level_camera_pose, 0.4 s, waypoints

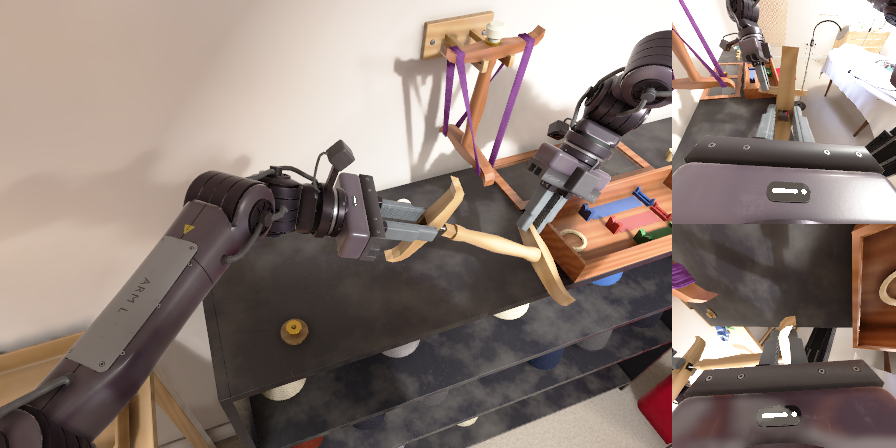R 305 534 483, -44 83 -35, 88 47 0, 14. L 111 445 405, 95 30 10, 9 2 -100, 23. Base. Camera 1661, -1 74 67, 100 2 0
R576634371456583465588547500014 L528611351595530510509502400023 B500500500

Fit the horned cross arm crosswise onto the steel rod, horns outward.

R576634371456583465588547500000 L530612351595530510510501401001
